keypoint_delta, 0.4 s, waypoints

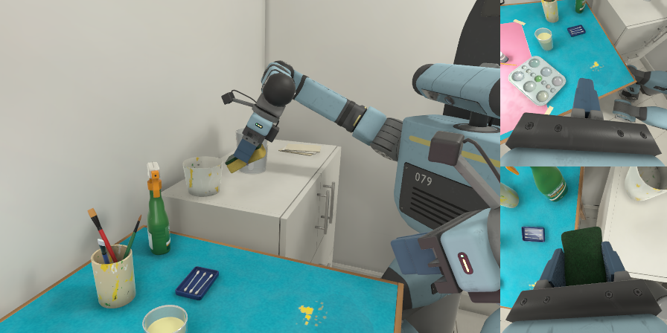R -15 253 883, -47 88 6, 13 0 99, 54. L 176 222 357, -51 53 68, 80 0 60, 0. Camera 491, 0 31 95, 100 0 0

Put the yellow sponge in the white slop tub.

R426484584535517501535516492 L500500500
